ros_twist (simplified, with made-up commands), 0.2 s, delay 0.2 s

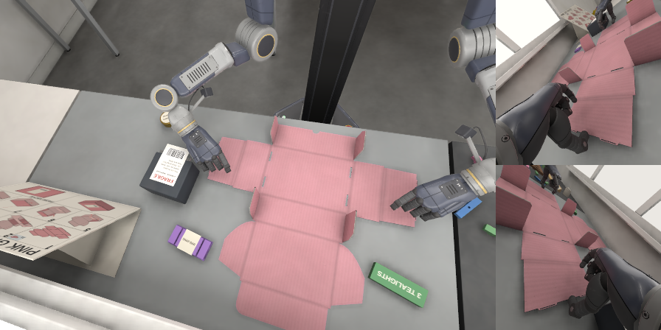R 486 -257 20, 14 21 -97, 55 80 25, 42, tips 12 7 116, 15 84 117, 6 43 74, -10 40 66, -21 39 59. L 480 251 22, 15 -20 -97, -56 79 -25, 42, tips 12 -7 116, 15 -85 116, 6 -43 74, -10 -40 66, -21 -39 59. Base. Camera 713 -28 682, -34 -21 -92, -28 95 -11

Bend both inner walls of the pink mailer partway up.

right_twist: {linear: {x: -0.006, y: 0.093, z: 0.104}, angular: {x: 0.00, y: 0.00, z: 0.00}}
right_gripper: {position: 0.031}
right_thumb: {thumb_x: 0.013, thumb_y: 0.009, thumb_z: 0.001}
right_index: {index_x: 0.000, index_y: 0.000, index_z: 0.000}
right_middle: {middle_x: 0.000, middle_y: 0.000, middle_z: 0.000}
right_ring: {ring_x: 0.000, ring_y: 0.000, ring_z: 0.000}
right_little: {little_x: 0.000, little_y: 0.000, little_z: 0.000}
left_twist: {linear: {x: -0.002, y: -0.094, z: 0.106}, angular: {x: 0.00, y: 0.00, z: 0.00}}
left_gripper: {position: 0.030}
left_thumb: {thumb_x: 0.007, thumb_y: -0.004, thumb_z: -0.003}
left_index: {index_x: 0.000, index_y: 0.000, index_z: 0.000}
left_middle: {middle_x: 0.000, middle_y: 0.000, middle_z: 0.000}
left_ring: {ring_x: 0.000, ring_y: 0.000, ring_z: 0.000}
left_little: {little_x: 0.000, little_y: 0.000, little_z: 0.000}
cmd_vel: {linear: {x: 0.000, y: 0.000}, angular: {z: 0.00}}
